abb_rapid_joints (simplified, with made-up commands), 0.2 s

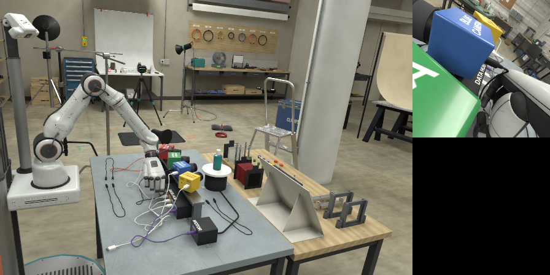R joints -7 30 113 -68 64 121, 571 -90 29, 6 -5 -100, -6 -100 4, 1, tips 22 50 154, 25 82 158, 9 64 89, -15 61 80, -31 59 72. Torso joints 509. Base. Camera 190 -1509 836, 38 87 -31, 92 -38 8
MoveAbsJ [-6.5,29.6,113.5,-68.3,64.0,120.7], v10, fine, tool0;
g_MoveTo 1.2;
Set_thumb [21.7,50.2,154.2];
Set_index [25.4,81.8,157.6];
Set_middle [9.2,63.7,89.0];
Set_ring [-14.8,60.7,79.9];
Set_little [-31.2,59.1,72.4];
Set_torso [509.0];
Set_base [0.0,0.0,0.0];

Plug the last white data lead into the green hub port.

MoveAbsJ [-6.7,30.4,112.0,-68.1,64.4,119.2], v40, fine, tool0;
g_MoveTo 0.0;
Set_thumb [27.4,74.7,140.9];
Set_index [31.6,55.4,141.0];
Set_middle [9.1,64.1,89.2];
Set_ring [-15.2,61.0,79.5];
Set_little [-30.2,58.6,73.2];
Set_base [0.2,0.1,0.0];
